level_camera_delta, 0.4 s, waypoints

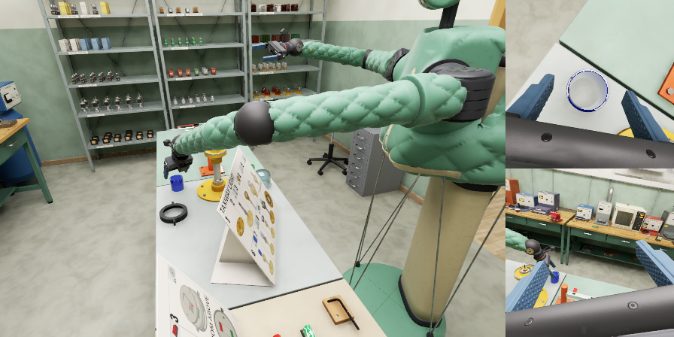R 31 145 1520, -90 7 -43, -42 -37 83, 110. L -362 608 1141, -35 83 44, 78 0 62, 86. Base. Camera 1474, -1 46 89, 100 2 0

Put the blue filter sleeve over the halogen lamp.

R500500500 L495549508 B500500500
